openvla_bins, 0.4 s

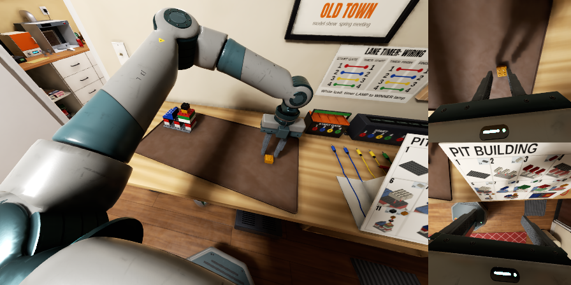R 542 114 231, 0 70 71, 92 28 -27, 128. L 227 40 583, 0 70 72, 98 16 -15, 40. Base. Head 23 46. Camera 499, 0 -70 -72

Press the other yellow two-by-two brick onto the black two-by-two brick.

128 128 128 128 128 128 255 128 129 128 128 128 128 80 128 128 128 128 128
